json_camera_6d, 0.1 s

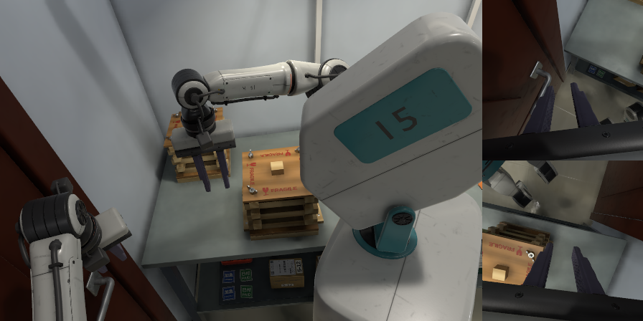R -59 57 729, 14 74 66, -98 18 1, 36. L -268 206 613, -9 50 86, 80 -48 36, 31. Base. Camera 846, -14 -74 -66
{"right": {"position": [-0.059, 0.057, 0.729], "rotation": [0.111, 0.647, -0.754, -0.983, 0.181, 0.010], "gripper": 0.036}, "left": {"position": [-0.268, 0.206, 0.613], "rotation": [-0.589, -0.725, 0.357, 0.803, -0.476, 0.359], "gripper": 0.031}, "base": [0.000, 0.000, 0.000]}

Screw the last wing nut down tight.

{"done": true}
